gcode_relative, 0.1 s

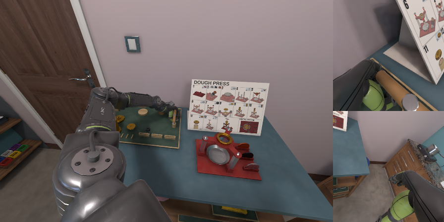R 423 -294 251, 0 0 -100, 100 0 0, 96, tips 15 -12 123, 21 106 124, 4 106 125, -13 107 122, -28 104 102. L 526 513 2, 13 -38 -92, -95 -31 -1, 7, tips 18 -31 106, 18 -62 108, 6 -43 70, -9 -40 62, -21 -39 56. Base. Head 51 38. Camera 76 68 574, 50 61 -62, 77 -63 0

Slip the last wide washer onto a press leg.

T2 G91 G1 X0.1 Y-0.2 Z0.6 A0.0 B0.0 C0.0 S0.0
T2 M100 (middle) 0.0 0.0 -1.2
